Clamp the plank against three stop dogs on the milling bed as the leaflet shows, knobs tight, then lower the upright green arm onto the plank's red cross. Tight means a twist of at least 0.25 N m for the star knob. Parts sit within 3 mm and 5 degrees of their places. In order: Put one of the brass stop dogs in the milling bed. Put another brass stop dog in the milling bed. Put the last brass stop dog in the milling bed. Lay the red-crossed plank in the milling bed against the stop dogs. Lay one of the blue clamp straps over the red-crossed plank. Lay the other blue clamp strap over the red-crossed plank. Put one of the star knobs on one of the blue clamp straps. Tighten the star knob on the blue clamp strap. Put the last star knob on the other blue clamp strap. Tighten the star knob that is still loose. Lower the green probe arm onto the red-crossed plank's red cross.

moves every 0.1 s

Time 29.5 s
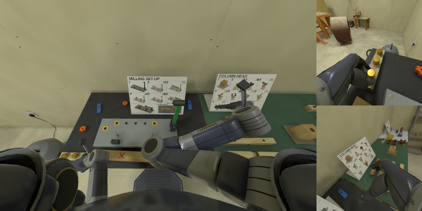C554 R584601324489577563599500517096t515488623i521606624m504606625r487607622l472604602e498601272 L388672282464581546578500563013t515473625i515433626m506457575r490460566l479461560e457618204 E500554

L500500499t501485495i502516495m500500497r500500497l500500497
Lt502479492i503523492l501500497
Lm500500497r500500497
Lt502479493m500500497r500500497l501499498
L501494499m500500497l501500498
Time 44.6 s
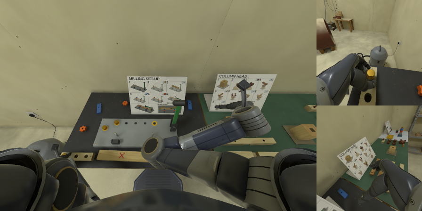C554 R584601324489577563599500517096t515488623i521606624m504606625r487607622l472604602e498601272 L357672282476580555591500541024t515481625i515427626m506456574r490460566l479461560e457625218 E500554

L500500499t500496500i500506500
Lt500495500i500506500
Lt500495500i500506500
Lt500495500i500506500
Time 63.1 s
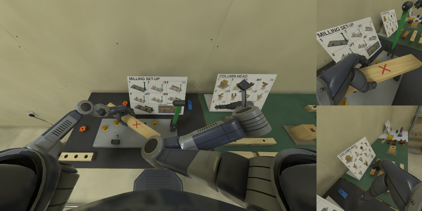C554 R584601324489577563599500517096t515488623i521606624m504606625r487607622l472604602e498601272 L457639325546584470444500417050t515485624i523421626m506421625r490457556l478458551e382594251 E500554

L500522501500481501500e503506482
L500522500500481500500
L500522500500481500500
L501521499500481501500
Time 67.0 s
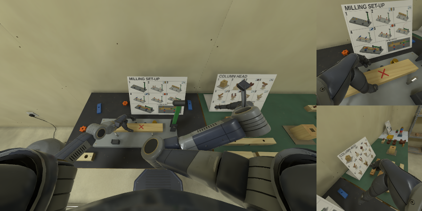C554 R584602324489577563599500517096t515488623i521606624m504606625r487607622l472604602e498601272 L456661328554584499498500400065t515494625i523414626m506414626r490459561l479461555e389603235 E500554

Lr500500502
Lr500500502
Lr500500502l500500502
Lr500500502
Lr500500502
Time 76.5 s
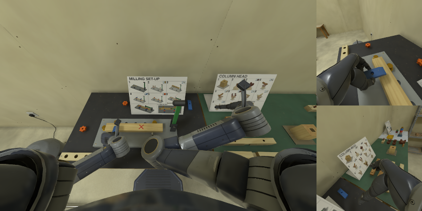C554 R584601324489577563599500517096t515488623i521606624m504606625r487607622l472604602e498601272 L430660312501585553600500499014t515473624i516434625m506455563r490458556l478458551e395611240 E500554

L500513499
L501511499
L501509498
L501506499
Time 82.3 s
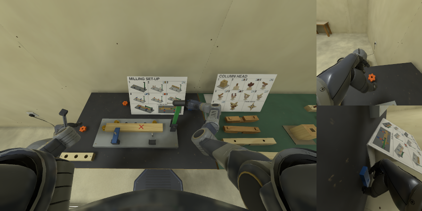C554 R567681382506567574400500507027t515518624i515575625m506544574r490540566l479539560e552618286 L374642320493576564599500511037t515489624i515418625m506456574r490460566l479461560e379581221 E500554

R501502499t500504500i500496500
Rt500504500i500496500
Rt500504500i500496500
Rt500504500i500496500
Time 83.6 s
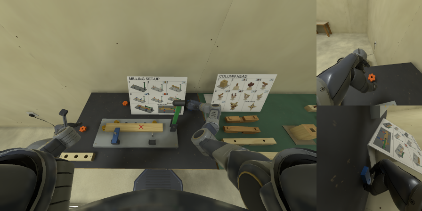C554 R568680381506567574400500508014t515527624i515567625m506544571r490540563l479539557e551619285 L374642320493577564599500511037t515489624i515418625m506456574r490460566l479461560e379581221 E500554

R503468482m500500497r500500497
R503459475t500512497m500500497l500500498
R501460465t501515497i502487497m500500497r500500497l500500498
R498465457500499501500t501517496i502485496m500500497l500500498
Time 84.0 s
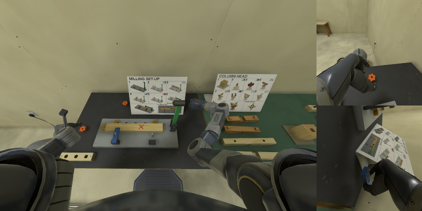C554 R568666373506567574400501508014t515526624i515566625m506544568r490540561l479540555e546624274 L374642320493576564599500511037t515489624i515418625m506456574r490460566l479461560e380581221 E500554

R495474451t501519495i503482495m500500497r500501497l500501498
R492481448501499500500t501520494i503479493m500500497l500501498
R489487446t502522493i504477492r500501498
R489490445500499501500m500501498r500501498l500501499
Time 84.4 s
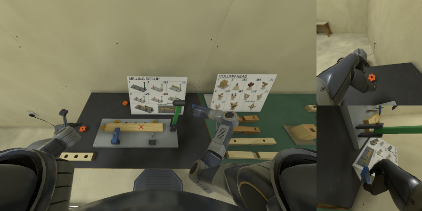C554 R564655348505567574400501507013t515527624i516566625m506544564r490541557l478541552e546630251 L374642320493576564599500511037t515489624i515418625m506456574r490460566l479461560e379581221 E500554

R489491445l500501499
R488491445500499500500r500501499e523491428
R485491446e524482427
R482491447500499501500
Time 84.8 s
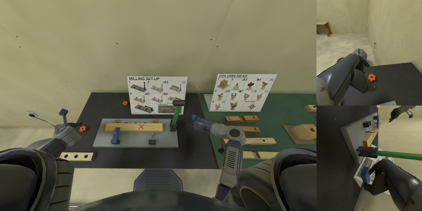C554 R558650325505567574400501506013t515527624i517566625m506545563r490542556l478542551e555626219 L374642321493576564599500511037t515489624i515418625m506456574r490460566l479461560e379581221 E500554

R477492449500499501500
R471492453
R463493459500499500500
R457494466
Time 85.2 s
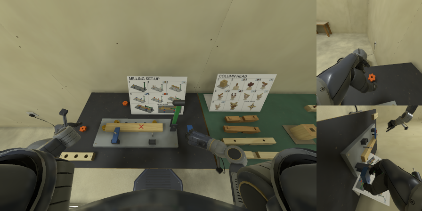C554 R545647304504567574400501505013t515527624i517566625m506545563r490542556l478542551e557611193 L374642321493576564599500511037t515489624i515418625m506456574r490460566l479461560e379581222 E500554

R452496476500499501500
R448498485500498501500
R446500492e490494495
R445502498e480503501
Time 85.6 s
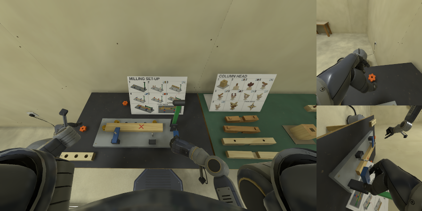C554 R522646297503567574400500503013t515527624i517566625m506545563r490542556l478542551e554602185 L374642321493576564599500511037t515489624i515418625m506456574r490460566l479461560e379581222 E500554

R446506506t503522493r499501500e476514511
R449511515e474522520
R454515523500498500500e476526528
R461517526e481527532
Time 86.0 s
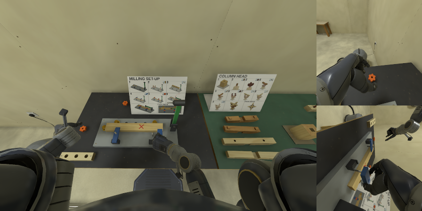C554 R499650303503567574400501503013t516527624i517566625m506545563r490543556l478542551e543610193 L374642321493576564599500511037t515489624i515418625m506456574r490460566l479461560e380581222 E500554

R472515523e488522528
R482511516500499501500e493515521
R492506507
R499502501
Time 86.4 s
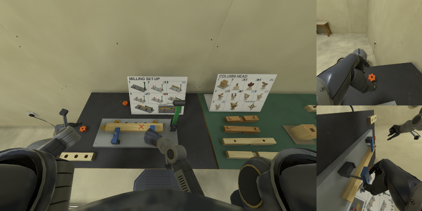C554 R490655311502567574400500502013t516527624i517566625m506545563r490543556l478542551e539617202 L374642321493577564599500511037t515489624i515418625m506456574r490460566l479461560e380581221 E500554

Rt504522493
R501500499
R501501499
R501503499500500503500
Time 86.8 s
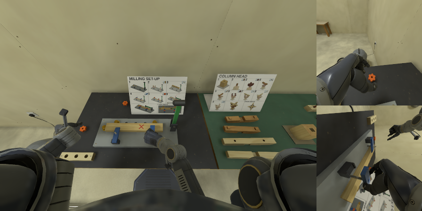C554 R490655311501567574400500502013t517527624i517566625m506545563r490543556l478542551e539617202 L374642321493576564599500511037t515489624i515418625m506456574r490460566l479461560e380581222 E500554

R501506500501501505500
R502509500
R502511499 L501499499
R501513499
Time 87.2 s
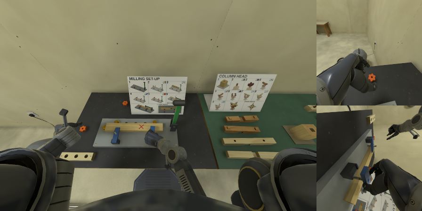C554 R490659311499566575400496502013t517527624i517566625m506545563r490543556l478542551e543618202 L374642321493576564599500511037t515489624i515418625m506456574r490460566l479461560e380581222 E500554

R501514500
R501512499
R501511499
R501508499
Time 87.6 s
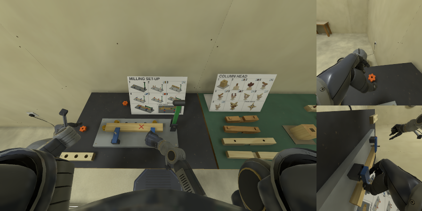C554 R490665311499566575400496502013t517527624i517566625m506545563r490543556l478542551e545619204 L374642321493576564599500511037t515489624i515418625m506456574r490460566l479461560e380581222 E500554

R501505499
R501502499
hold
hold
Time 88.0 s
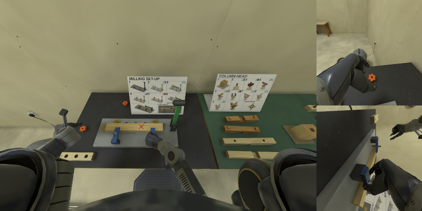C554 R490666311499566575400496502013t516527624i517566625m506545563r490543556l478542551e546619204 L374642321493576564599500511037t515489624i515418625m506456574r490460566l479461560e380581222 E500554

R501502499t501512497i500488497 L497500503500494500500t500503500i500497500
Rt501500500i500499500 L492502507500487500500
Rt501498500i501501500 L487508511500480500500
Rt501497500i501502500 L484515513500474500500t500501500e507532542
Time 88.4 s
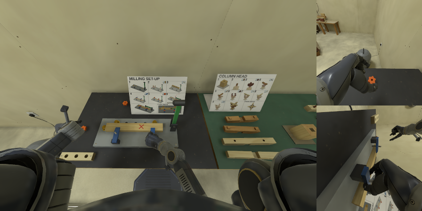C554 R490666311499566575400496503016t516526624i517568626m506545563r490543556l478542551e546619204 L370643324481576562596500529041t515492624i515415626m506456574r490460566l479461560e381589229 E500554

R501500501t501497500i501503500 L487522512500470500500e516541546
R501497501t500492500i500508500m500499503r500499502l500499501 L491526510500468501500e531551544
R501488500500501501500t500487500i499513500m500499507r500499504l501497503 L496530507500468501500e542551543
R501478498t499489500i498511500m500498507l501498505 L498532505500468500500e543540544
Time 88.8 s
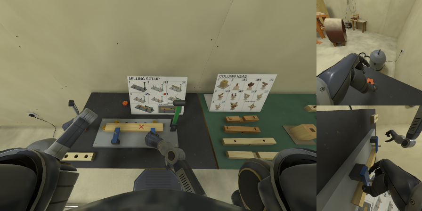C554 R490665311499566575400495503026t516518624i518576626m506544566r490542558l478540552e545619203 L364655328455577546572500569041t515492624i515415625m506456574r490460566l479461560e393608248 E500554

R502464498499501500500m500499507r500499506e480492491 L499532503500469500500e539527546
R504452499497503499500i498502500m500500505 L501530501500472500500e533515545
R508446500496504499500r500499504l500501503 L502524500500479501500e525507534
R514445500496504500500r500499503 L502517500500487501500e519505523
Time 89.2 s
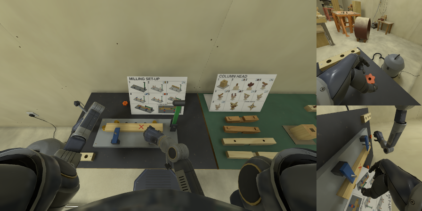C554 R491648311502569573400496506036t516512624i515582626m506543573r490541563l479539556e535615200 L363667328442577526541500591041t515492624i515415625m506456574r490460566l479461560e407616266 E500554

R524447500497504500500m500500501r500500502l500500502 L501509500500494500500e511503511
R533453499497504500500l500500502e502511517
R543464499496504500500r500500501e510517523 L501498499
R551475500496504500500l501500501e505516524
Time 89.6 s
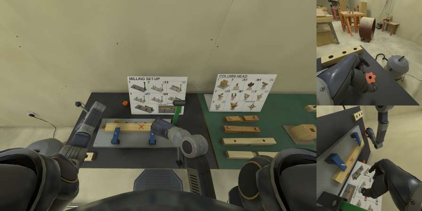C554 R505625310507573568401497513036t515511624i515582626m506543574r490541566l478540559e534618206 L363671328439577521533500594041t515492624i515415625m506456574r490460566l479461560e410617270 E500554

R555486500496503500500e497512523
R557495500496503499500l501499500e494510524
R558499500496504499500e497512530
R559500500496504500500e504516537
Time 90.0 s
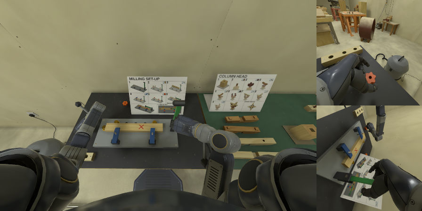C554 R530622310511577563402499519036t515511624i515582626m506543574r490540566l479539559e532623217 L363671328439577521533500594041t515492624i515415625m506456574r490460566l479461560e410617269 E500554

R560500500497504500500e513517542
R560501501497504500500e522516542
R558504501496504500500
R553507500496503500500
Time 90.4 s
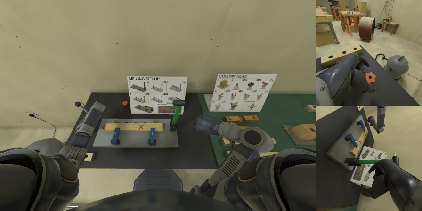C554 R552622310514580559403499524036t515511624i515582626m506543574r490540566l479539559e539629234 L363671328439577521533500594041t515492624i515415625m506456574r490460566l479461560e410617269 E500554

R539510500498502500500
R523511500499502500500
R510507499
R503502499
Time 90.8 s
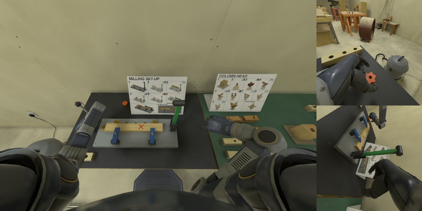C554 R567626310515582555404500527036t515511624i515582626m506543574r490540566l479539559e543630238 L363671328439577521533500594041t515492624i515415625m506456574r490460566l479461560e410617269 E500554

hold
hold
L502504500t500496500i500504500
L503510501501501500500t500495500e509504502
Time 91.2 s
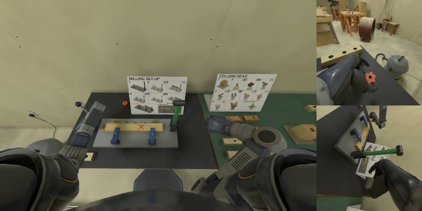C554 R567626310516582555404500527036t515511624i515582626m506543574r490540566l479539559e543630238 L363672328439577521533500594041t515491624i515416626m506456574r490460566l479461560e410617269 E500554

L502514500i500505500e514506502
L501514499t500496500i500505500e513505504
L500510499t500497500i500505500e510504504
L501506499t500497500i500505500e507503502
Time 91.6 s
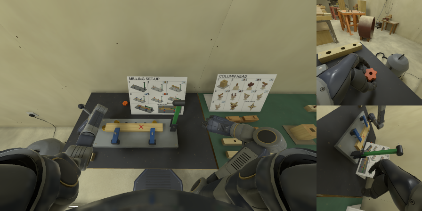C554 R567626310516582555404500527036t515511624i515582626m506543574r490540566l479539559e543630238 L364678328440577522534500594032t515486624i515422626m506456574r490460566l479461560e416620271 E500554

L501503499t500496500i500505500
Lt500496500i500506500
Lt500496500i500506500
Lt500496500i500506500
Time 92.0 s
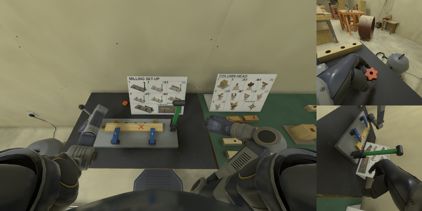C554 R567626310516582555404500527036t515511624i515582626m506543574r490540566l479539559e543630238 L364679328440577522534500594025t515482624i515428626m506456574r490460566l479461560e416620271 E500554

Lt500496500i500506500
Li501505499
Lt500491499i501509498m500500498r500499498l500500498
Lt501485497i502514496m500500497r500500497l501500497
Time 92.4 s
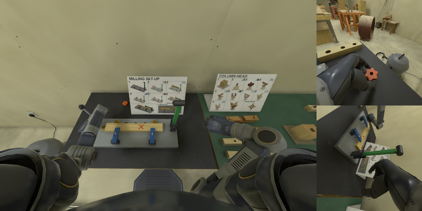C554 R567626310516582555404500527036t515511624i515582626m506543574r490540566l479539559e543630238 L364679328440577522534500594023t515481625i515431626m507456573r490460565l478461559e416620271 E500554

Lm500500497
Lt501483497i502515496m500500497r500500497l501499497
Lt501484497m500500497r500500497
Lm500500497l500500498
Lm500500497r500500497l500500498
L500498499
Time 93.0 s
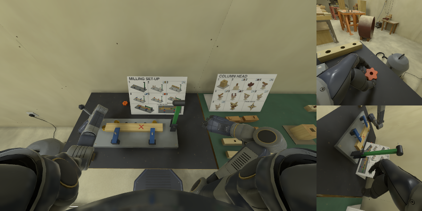C554 R567626310516582555404500527036t515511624i515582626m506543574r490540566l479539559e543630238 L364679328440577522534500594022t515480624i515431625m507456568r490460560l479460555e416620271 E500554

Lm500500497r500499497l500499498
hold
Lm500500497l500499498
hold
Lm500499498r499499499
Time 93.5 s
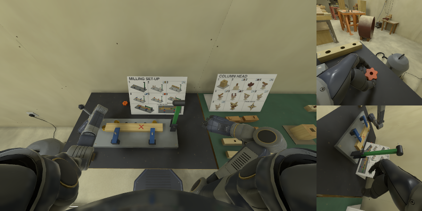C554 R567626310516582555404500527036t515511624i515582626m506543574r490540566l479539559e543630238 L364678328440577522534500594022t515480624i515431625m507456564r490459557l478459552e416620271 E500554

Le508503502
Le514505502
Lt502484497r500498499l500499499e514505502
Le513504503
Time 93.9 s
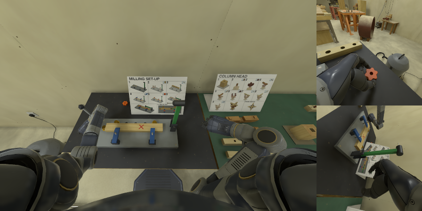C554 R567626310516582555404500527036t515511624i515582626m506543574r490540566l479539559e543630238 L364678328440577522534500594022t515480624i515431625m507455563r490458557l478459552e421622271 E500554

Le513504503
Le513503504
Le513503504
L501497499e511503502
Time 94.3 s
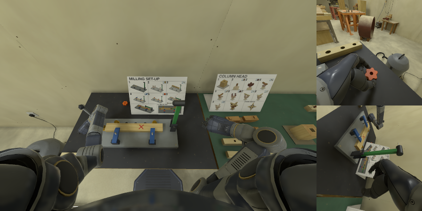C554 R567627310516582555404500527036t515511624i515582626m506543574r490540566l479539559e543630238 L364679328440577522534500594022t515480624i515431625m507455563r490457556l478458551e427623272 E500554

L501488499500502500500e507504496
L501476498500504500500
L503462497500509500500
L507452496500513500500
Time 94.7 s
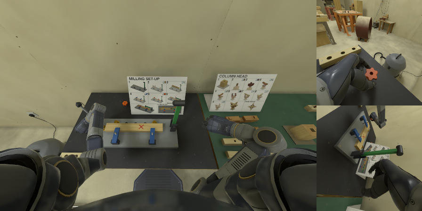C554 R567626310516582555404500527036t515511624i515582626m506543574r490540566l479539559e543630238 L364671328441577525539500592022t515480625i515431625m507455563r490457556l478458551e430626267 E500554

L516449494500515501500
L524451492500515501500
L535459491500516501500
L544469489500516501500
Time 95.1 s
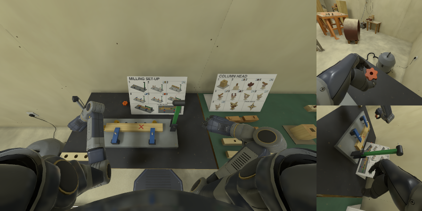C554 R567626310516582555404500527036t515511624i515582626m506543574r490540566l479539559e543630238 L375648326450577539561500579022t515480625i515431625m507455563r490457556l478458551e437630255 E500554

L550482488500516500500
L553492487500516500500
L554497487500515501500
L554499487500515500500
